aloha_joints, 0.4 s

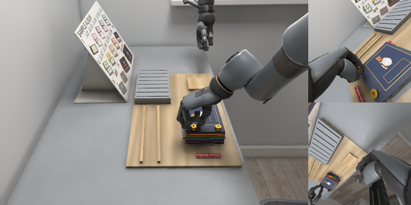R joints 37 90 -52 96 131 -71 87, 489 -329 150, -9 96 -26, 2 -26 -97, 15, tips 17 31 124, 25 63 125, 6 62 125, -13 40 66. L joints 91 58 -125 121 21 -49 117, 522 105 71, 1 0 -100, -100 8 -1, 10, tips 16 -34 124, 25 -61 125, 6 -60 125, -13 -41 58. Torso joints 673. Base. Camera 551 815 582, 10 -84 -53, -99 -11 -1
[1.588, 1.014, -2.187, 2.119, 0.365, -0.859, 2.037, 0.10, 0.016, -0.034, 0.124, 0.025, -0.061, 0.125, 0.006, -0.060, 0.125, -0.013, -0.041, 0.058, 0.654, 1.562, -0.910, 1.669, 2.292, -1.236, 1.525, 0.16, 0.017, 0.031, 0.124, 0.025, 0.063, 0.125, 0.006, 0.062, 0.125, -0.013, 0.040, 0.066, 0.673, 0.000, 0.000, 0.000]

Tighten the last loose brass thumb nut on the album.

[1.641, 1.092, -2.291, 1.937, 0.147, -0.123, 1.532, 0.00, 0.018, -0.045, 0.121, 0.025, -0.055, 0.123, 0.006, -0.056, 0.123, -0.013, -0.042, 0.057, 0.654, 1.563, -0.909, 1.667, 2.294, -1.237, 1.524, 0.16, 0.017, 0.031, 0.124, 0.025, 0.063, 0.125, 0.006, 0.062, 0.125, -0.013, 0.040, 0.067, 0.673, 0.000, 0.000, 0.000]
